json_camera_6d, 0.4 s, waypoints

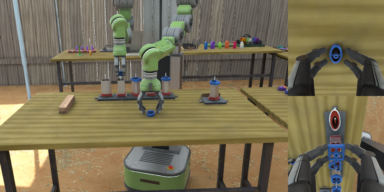R -125 -127 1480, 1 95 31, -4 -31 95, 39, tips 18 -26 146, 18 29 146, -18 28 146, -18 -27 146. L 31 61 1273, 2 95 31, 100 -1 -3, 47, tips 18 31 146, 18 -31 147, -18 -31 146, -18 31 146. Base. Camera 478, -2 -95 -31
{"right": {"position": [-0.125, -0.127, 1.480], "rotation": [-0.999, 0.025, -0.033, -0.039, -0.311, 0.950], "gripper": 0.039, "thumb": [0.018, -0.026, 0.146], "index": [0.018, 0.029, 0.146], "middle": [-0.018, 0.028, 0.146], "ring": [-0.018, -0.027, 0.146]}, "left": {"position": [0.031, 0.061, 1.273], "rotation": [0.026, -0.310, 0.950, 0.999, -0.011, -0.031], "gripper": 0.047, "thumb": [0.018, 0.031, 0.146], "index": [0.018, -0.031, 0.147], "middle": [-0.018, -0.031, 0.146], "ring": [-0.018, 0.031, 0.146]}, "base": [0.000, 0.000, 0.000]}

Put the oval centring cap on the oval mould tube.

{"right": {"position": [-0.125, -0.107, 1.485], "rotation": [-0.999, 0.025, -0.033, -0.039, -0.311, 0.950], "gripper": 0.024, "thumb": [0.018, -0.003, 0.138], "index": [0.018, -0.004, 0.133], "middle": [-0.018, -0.005, 0.133], "ring": [-0.018, 0.005, 0.133]}, "left": {"position": [0.031, 0.070, 1.275], "rotation": [0.026, -0.309, 0.951, 0.999, -0.012, -0.031], "gripper": 0.047, "thumb": [0.018, 0.032, 0.146], "index": [0.018, -0.032, 0.147], "middle": [-0.018, -0.032, 0.146], "ring": [-0.018, 0.031, 0.146]}, "base": [0.000, 0.000, 0.000]}
